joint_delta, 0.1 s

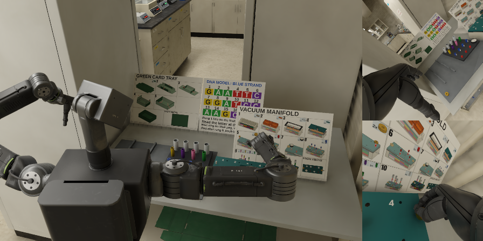R joints 83 97 -95 103 51 -64 76, 414 -595 902, 1 0 -100, 53 -85 1, 0, tips 24 38 100, 19 45 103, 5 51 104, -9 36 47, -18 35 43. L joints 145 68 -107 126 106 -76 35, 401 206 1173, 0 0 -100, -91 42 0, 81, tips 13 10 103, 18 -89 104, 3 -90 105, -11 -90 102, -24 -88 86. Torso joints 681. Base. Camera -674 -292 1780, 86 6 -50, 5 -100 -4

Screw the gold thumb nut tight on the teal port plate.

R501501502503503492503500t491506498i500496499m499492497r500500500l500500500 L501502500501500499500500 B500500500
